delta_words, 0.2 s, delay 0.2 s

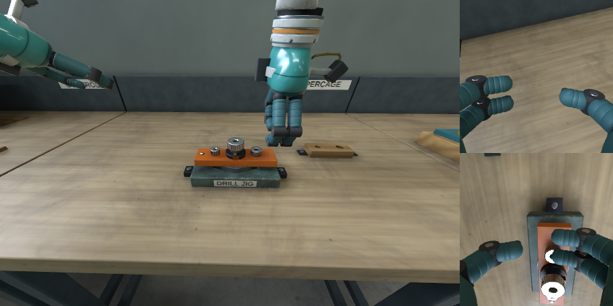R 84 131 274, -1 99 13, 0 13 -99, 28, tips 0 -22 129, 12 22 130, -12 23 130. L -283 48 354, 21 58 79, 94 9 -32, 45, tips 0 32 129, 12 -31 130, -12 -30 130. Base. Head 0 32. Camera 1064, 0 53 85, 100 0 0

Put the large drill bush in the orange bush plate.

R right 94 up 23 away 42 tipaway 21 tipleft 7 open 1t500499500i500499500m500499500 L right 1 tipaway 0 open 1t500501500i500500500m500501500 B500500500 E500499
